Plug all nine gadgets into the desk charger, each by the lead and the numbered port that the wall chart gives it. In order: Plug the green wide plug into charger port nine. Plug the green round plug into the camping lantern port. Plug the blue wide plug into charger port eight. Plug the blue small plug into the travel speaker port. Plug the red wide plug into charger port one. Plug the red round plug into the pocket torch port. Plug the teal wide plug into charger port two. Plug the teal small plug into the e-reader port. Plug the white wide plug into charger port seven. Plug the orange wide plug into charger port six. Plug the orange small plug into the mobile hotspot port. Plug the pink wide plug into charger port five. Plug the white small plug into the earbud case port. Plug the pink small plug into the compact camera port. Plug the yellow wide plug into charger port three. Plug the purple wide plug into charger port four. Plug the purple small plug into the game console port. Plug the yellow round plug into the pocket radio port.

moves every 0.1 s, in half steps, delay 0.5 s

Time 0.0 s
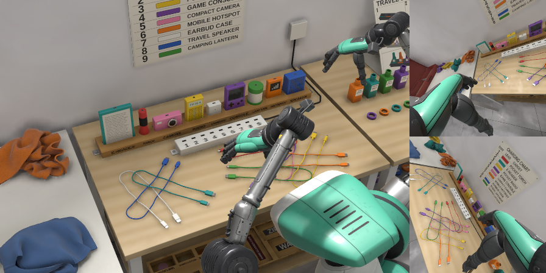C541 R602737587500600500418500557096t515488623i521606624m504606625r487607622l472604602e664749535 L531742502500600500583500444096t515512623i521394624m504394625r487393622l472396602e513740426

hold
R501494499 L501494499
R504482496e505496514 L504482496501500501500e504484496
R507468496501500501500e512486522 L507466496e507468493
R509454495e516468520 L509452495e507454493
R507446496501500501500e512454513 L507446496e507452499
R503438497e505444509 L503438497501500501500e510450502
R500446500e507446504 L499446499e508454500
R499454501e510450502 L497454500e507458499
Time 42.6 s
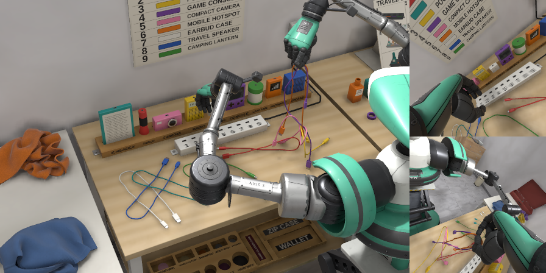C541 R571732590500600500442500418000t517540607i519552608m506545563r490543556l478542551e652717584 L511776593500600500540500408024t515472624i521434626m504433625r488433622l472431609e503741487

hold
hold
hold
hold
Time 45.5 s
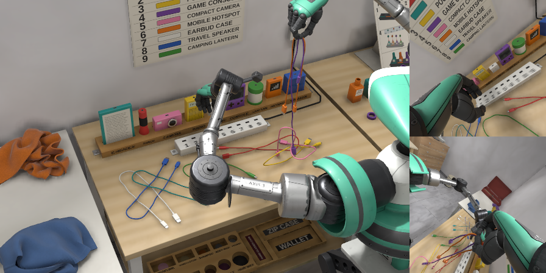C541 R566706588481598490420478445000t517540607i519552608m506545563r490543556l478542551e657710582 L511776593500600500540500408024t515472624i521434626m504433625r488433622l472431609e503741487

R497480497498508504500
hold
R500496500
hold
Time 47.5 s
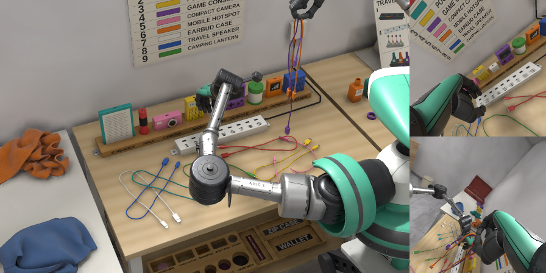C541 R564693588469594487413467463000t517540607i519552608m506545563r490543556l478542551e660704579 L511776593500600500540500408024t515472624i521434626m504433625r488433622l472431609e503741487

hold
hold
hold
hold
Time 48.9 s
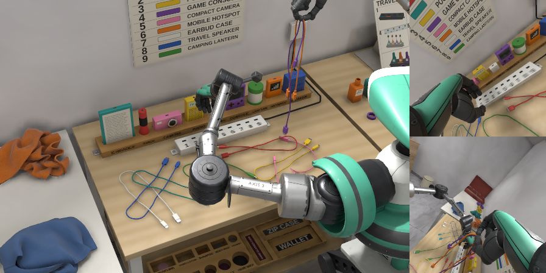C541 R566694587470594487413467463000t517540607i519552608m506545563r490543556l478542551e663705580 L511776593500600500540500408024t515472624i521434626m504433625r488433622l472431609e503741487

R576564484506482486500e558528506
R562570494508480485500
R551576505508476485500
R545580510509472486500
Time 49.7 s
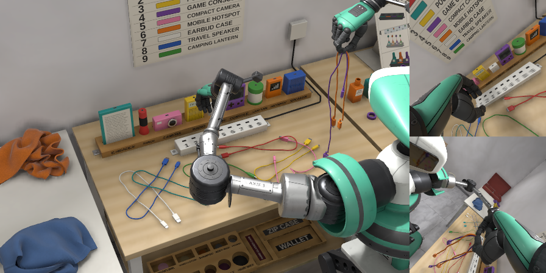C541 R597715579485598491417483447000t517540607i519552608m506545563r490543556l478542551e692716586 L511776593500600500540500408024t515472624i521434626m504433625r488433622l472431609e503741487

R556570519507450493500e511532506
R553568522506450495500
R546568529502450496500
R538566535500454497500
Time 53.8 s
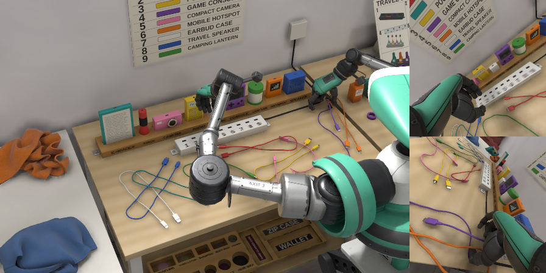C541 R608822653500600500402500481037t514512619i515584620m506544571r490540564l479539558e678760594 L511776593500600500540500408024t515472624i521434626m504433625r488433622l472431609e503741487

R500498500
R500496500500502500500
R500490500
R500486500
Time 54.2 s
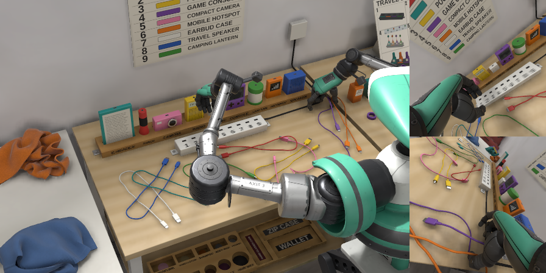C541 R608822653500600500402500481043t513507619i515587620m506544574r490540566l479539559e678760594 L511776593500600500540500408024t515472624i521434626m504433625r488433622l472431609e503741487

R500484500
R500484500
R501482499
R501480499
R501480499
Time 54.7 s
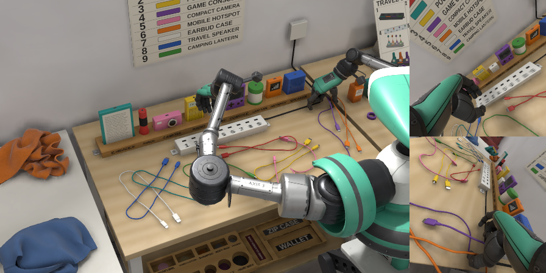C541 R608821653500600500402500482043t515507619i515587620m506544574r490540566l479539559e679759594 L511776593500600500540500408024t515472624i521434626m504433625r488433622l472431609e503741487

R500480500
R500468500
R500452500e507472502
R500430500
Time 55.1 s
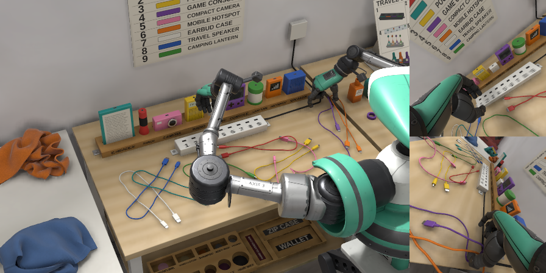C541 R608818653500600500402500482043t515507619i515587620m506544574r490540566l479539559e680758594 L511776593500600500540500408024t515472624i521434626m504433625r488433622l472431609e503741487

R500412497
R500406497
R501412499
R500432500
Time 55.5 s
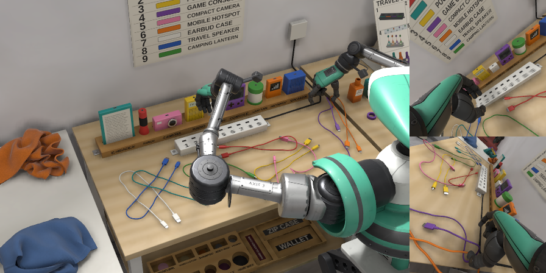C541 R608813653500600500402500482043t515507619i515587620m506544574r490540566l479539559e681756594 L511776593500600500540500408024t515472624i521434626m504433625r488433622l472431609e503741487

R500454500
R500478500
hold
hold
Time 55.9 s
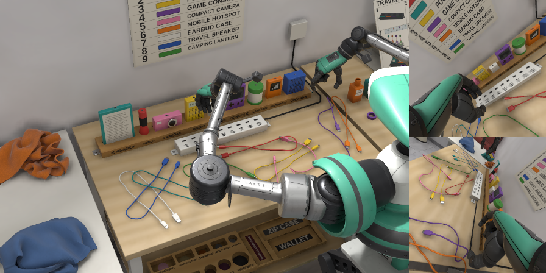C541 R608797653500600500402500482043t515507619i515587620m506544574r490540566l479539559e682749595 L511776593500600500540500408024t515472624i521434626m504433625r488433622l472431609e503741487

hold
B505502500
B513507500
B518510500
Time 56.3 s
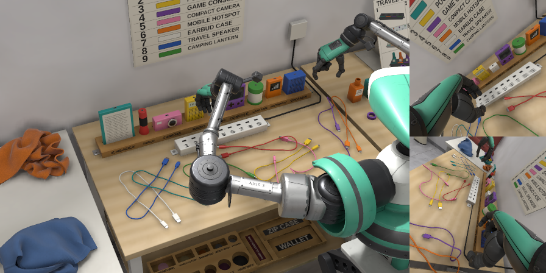C541 R608787653500600500402500482043t515507619i515587620m506544574r490540566l479539559e682745595 L511776593500600500540500408024t515472624i521434626m504433625r488433622l472431609e503741487

B518510500
B512506500
hold
hold
hold
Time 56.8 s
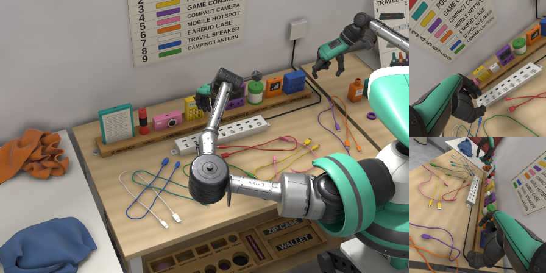C541 R607786654500600500402500482043t515507619i515587620m506544574r490540566l479539559e680745597 L510775594499600501540501408024t515472624i521434626m504433625r488433622l472431609e501741489

hold
hold
hold
hold
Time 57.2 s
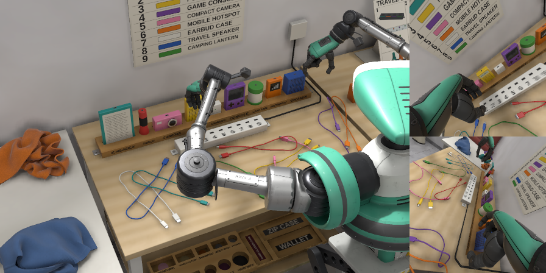C541 R601788659501600499402501482043t515507619i515587620m506544574r490540566l479539559e675745600 L504777599500600500540500408024t515472624i521434626m504433625r488433622l472431609e497741492

R503496497
hold
hold
Li500499500
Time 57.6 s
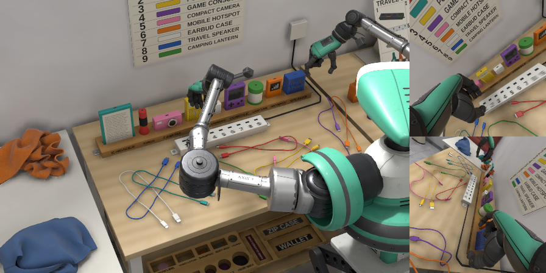C541 R602787658500600500402500482043t515507619i515587620m506544574r490540566l479539559e675745600 L505776598500600500540500408024t515472624i521434626m504433625r488433622l472431609e497741492

Lt500505501i500493501m500505497r500502499
Lt499518502i498480502m501517485r501514491l501505499
Lt500529501i496472500m501520469r502523475l506523486
Lt500530499i495474498m501516460r502524456l508531466
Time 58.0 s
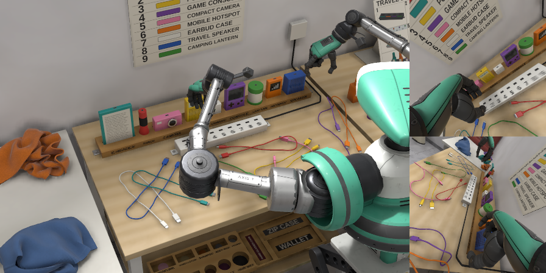C541 R602787658500600500402500482043t515507619i515587620m506544574r490540566l479539559e675745600 L505776598500600500540500408024t515472624i521434626m504433625r488433622l472431609e497741492

Lt501520498i496481496m501507471r502511461l504521456
Lt500512497i498490497m501500484r501502475l501505470
Lm501500492r500500492l499497487
Lm500500496r500500498l500499496
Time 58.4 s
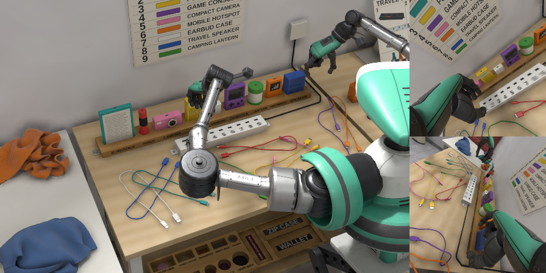C541 R602787658500600500402500482043t515507619i515587620m506544574r490540566l479539559e675745600 L505776598500600500540500408031t515479625i521425627m505441619r488438619l473433609e497741492

Lr499500497l500500497
Rt500499501i500501501
Rt501494503i500506503 Lr500500498
Rt502488504i500513504 Lr500500499
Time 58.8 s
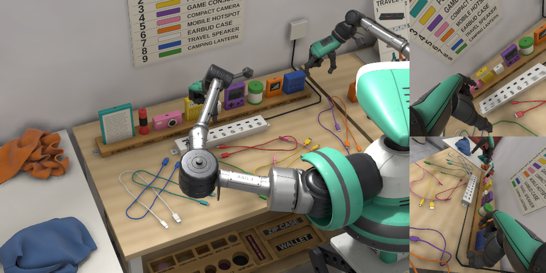C541 R602787658500600500402500482043t515507619i515587620m506544574r490540566l479539559e675745600 L505776598500600500540500408068t515509624i515396624m506457578r490460571l479462565e497741492

Rt499486503i500515502
Rt500489501i500509501
Rt501492499i500505499
Rt500496500
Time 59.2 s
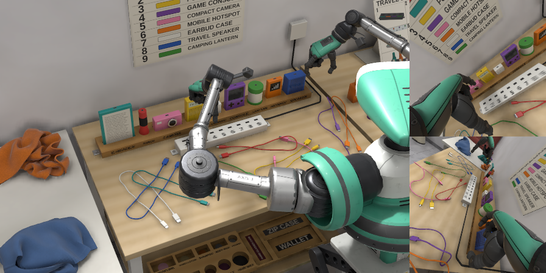C541 R602787658500600500402500482044t515507620i515587621m506544574r490540566l479539559e675745600 L505776598500600500540500408071t515512623i515395624m506457574r490460567l478461560e497741492

hold
hold
hold
hold
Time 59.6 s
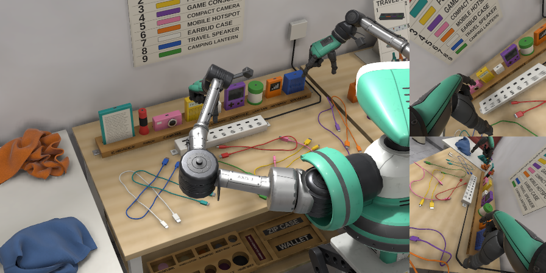C541 R602787658500600500402500482068t515492624i515604624m506544574r490540566l479539559e675745600 L505776598500600500540500408071t515512623i515395624m506457574r490460566l478461560e497741492

hold
hold
hold
hold
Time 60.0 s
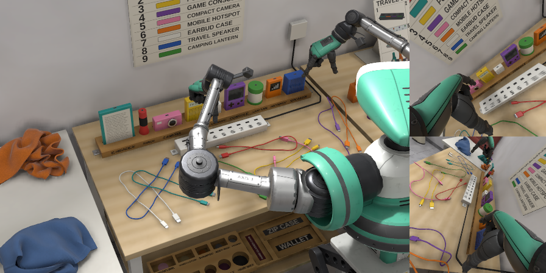C541 R602787658500600500402500482071t515488623i515602625m506544574r490540566l479539559e675745600 L505776598500600500540500408071t515512623i515395624m506457574r490460566l478461560e497741492

hold
B498501500
B491506500
B480513500
B469520500
B461525501
B455529501
B453530501
B454530501
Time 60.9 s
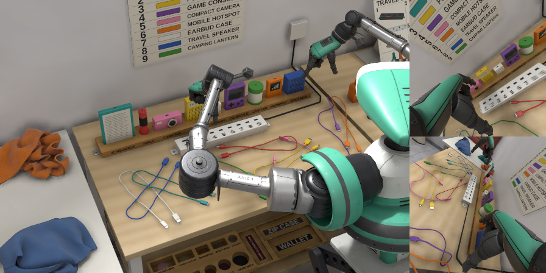C541 R602787657500600499402500482070t515488623i515602625m506544574r490540566l479539559e675745598 L505776598500600500540500408071t515512623i515395624m506457574r490460566l478461560e497741491

B457528501
B463524500
B473517500
B484510500
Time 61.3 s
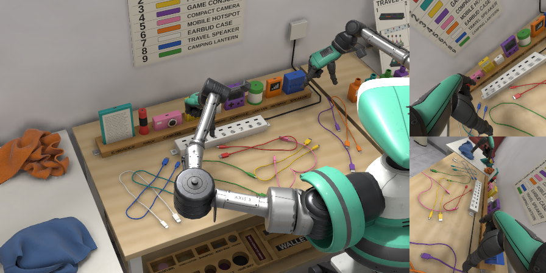C541 R599787639500600500402500482070t515488623i515602625m506544574r490540566l479539559e672745581 L502776579500600500541500409071t515512623i515395624m506457574r490460566l478461560e494741473

hold
hold
hold
hold
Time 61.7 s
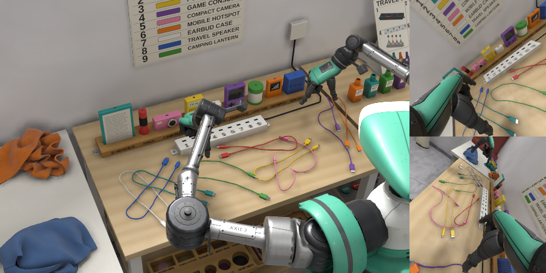C541 R595786618500600500402500482070t515488623i515602625m506544574r490540566l479539559e669745561 L498776558500600500541500409071t515512623i515395624m506457574r490460566l478461560e491741452

hold
hold
hold
hold
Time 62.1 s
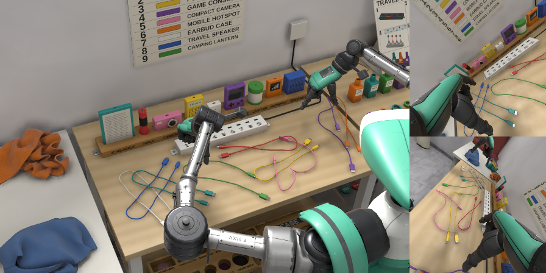C541 R595787614500600500402500482070t515488623i515602625m506544574r490540566l479539559e668745556 L498776554500600500541500409071t515512623i515395624m506457574r490460566l478461560e490741448

hold
R497498494500506500500t500508502i500495501 L500496497500502497500t500490502i500511502
R492500488500514500500t500513502i500490501 L499494496500506494500t500485502i500516502
R485504478500526500500t500514501i500490500 L496490493500510492500t500485501i500516501
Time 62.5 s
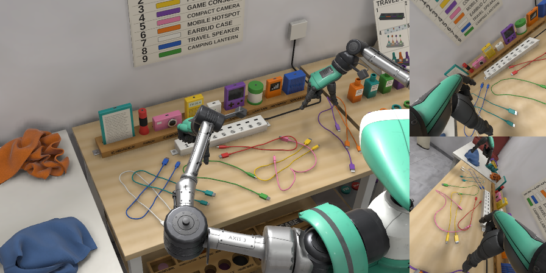C541 R594787613500600500402500482070t515488623i515602625m506544574r490540566l479539559e668745556 L498776553500600500541500409071t515512623i515395624m506457574r490460566l478461560e490741448

R478506471500538500500i500494499 L495488491499514487500t500489500i500512500
R473506462501550499500i500493499 L495484488498516483500t500490500i500511500
R468506456501556499500t499503499i500490500 L495480488498520480500t500488500i500512500
R466508452501558501500t499508500i500489500e536474491 L493478487499520479500t500489500i500512500
